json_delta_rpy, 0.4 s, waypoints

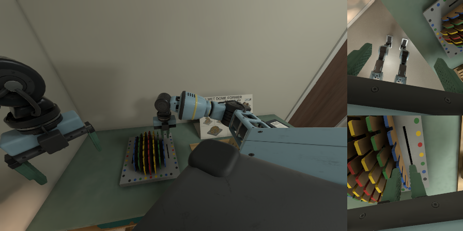R 457 -384 169, 0 0 -100, -63 -77 0, 16. L 431 -31 358, 0 0 -100, 0 -100 0, 110. Base. Head -49 34. Camera 117 -66 623, 54 -62 -56, -75 -66 0

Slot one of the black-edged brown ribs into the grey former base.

{"right": {"position": {"x": -123.7, "y": -73.4, "z": -9.2}, "rotation": {"roll": 0.0, "pitch": 0.1, "yaw": -0.1}}, "left": {"position": {"x": -0.1, "y": -0.4, "z": -0.1}}, "base": {"forward": -0.2, "left": 0.0, "turn_left": 0.0}}
